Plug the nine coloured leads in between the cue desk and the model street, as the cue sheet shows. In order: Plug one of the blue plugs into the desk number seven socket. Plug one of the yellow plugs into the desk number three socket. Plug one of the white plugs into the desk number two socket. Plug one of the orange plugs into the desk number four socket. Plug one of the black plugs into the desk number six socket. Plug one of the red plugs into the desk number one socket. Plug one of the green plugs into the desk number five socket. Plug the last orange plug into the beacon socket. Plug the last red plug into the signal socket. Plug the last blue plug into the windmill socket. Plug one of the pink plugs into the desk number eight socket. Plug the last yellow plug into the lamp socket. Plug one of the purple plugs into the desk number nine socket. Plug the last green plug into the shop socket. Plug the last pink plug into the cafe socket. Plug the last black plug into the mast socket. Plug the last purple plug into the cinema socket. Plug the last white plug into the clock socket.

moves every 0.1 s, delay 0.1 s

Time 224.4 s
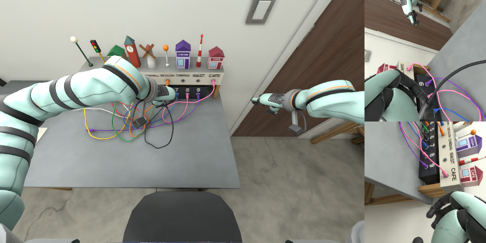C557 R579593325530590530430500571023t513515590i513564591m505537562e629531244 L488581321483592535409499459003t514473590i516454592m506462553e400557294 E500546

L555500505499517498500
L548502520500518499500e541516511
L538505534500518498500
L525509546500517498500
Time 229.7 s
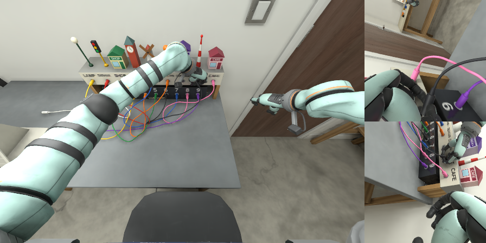C557 R579594325530590530430500571023t513515590i513564591m505537562e629531244 L519596366498592540400500493002t518472590i516454593m506462553e441566303 E500546

L499499494
L499499495t500487494i503516488
Lt502491497i502511492
Lt504494498i501508495
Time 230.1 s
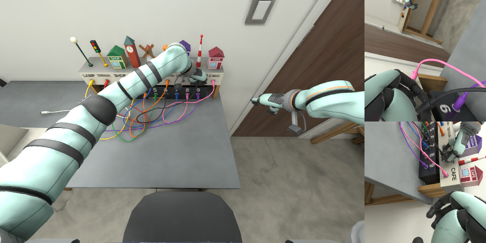C557 R579594325530590530430500571023t513515590i513564591m505537562e629531243 L518596364497592540400500493002t509473590i516456591m506462553e440567302 E500546

Lt505493498
Li500507495
Lt505492497i498506496
hold
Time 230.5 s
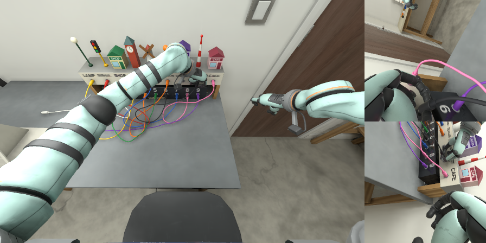C557 R579594325530590530430500571023t513515590i513564591m505537562e629531243 L518596364498592540400500493002t509474591i519456591m506462553e440567302 E500546

hold
Lt504492497i501508495
L499498497
L499497491500501500500
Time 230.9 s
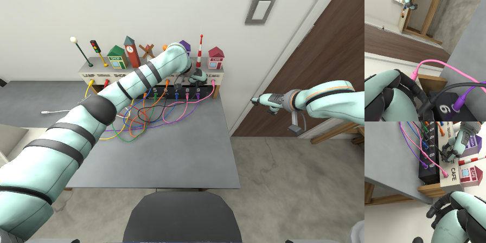C557 R579594325530590530430500571023t513515590i513564591m505537562e629531243 L518596364498592539400500493003t512474591i516454592m506462553e440567302 E500546

L500496483500503500500
L500496472500506500500
L501497463499508500500t503490496i502509495
L501500460499508500500t503488495i502510494
